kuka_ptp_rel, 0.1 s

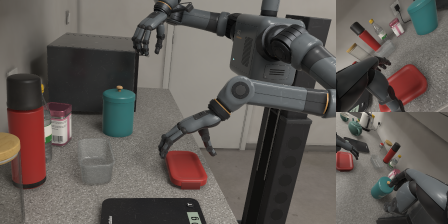R joints 85 44 -55 100 -103 75 -147, 494 82 280, 0 0 -100, 76 65 0, 44, tips 16 16 123, 26 77 125, 6 77 125, -15 77 121. L joints -40 59 20 135 47 -55 22, 407 428 61, 4 1 -100, -100 0 -4, 96, tips 17 26 115, 30 -118 117, 6 -119 118, -19 -119 114. Torso joints 717. Camera 605 1200 450, -16 -93 -33, -99 14 9

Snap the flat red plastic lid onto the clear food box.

L: PTP_REL {A1 0.18, A2 -0.35, A3 -1.13, A4 -0.62, A5 -0.92, A6 0.75, A7 -0.09}
L: SET_index({index_x 0.6, index_y 1.8, index_z 0.8})
L: SET_middle({middle_x 0.0, middle_y 2.6, middle_z 0.8})
L: SET_ring({ring_x -0.7, ring_y 2.3, ring_z 1.5})
